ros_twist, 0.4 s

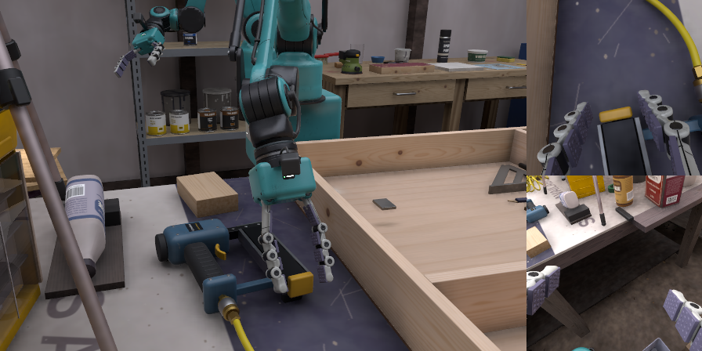R 452 -35 219, 41 76 -51, 74 -60 -31, 116. L 279 891 50, -5 52 -85, 99 10 0, 57. Camera 500 1443 413, -27 -90 -34, -96 29 0

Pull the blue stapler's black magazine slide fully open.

right_twist: {linear: {x: 0.000, y: 0.000, z: 0.000}, angular: {x: 0.00, y: 0.00, z: 0.00}}
right_gripper: {position: 0.116}
left_twist: {linear: {x: 0.000, y: 0.000, z: 0.000}, angular: {x: 0.00, y: 0.00, z: 0.02}}
left_gripper: {position: 0.025}
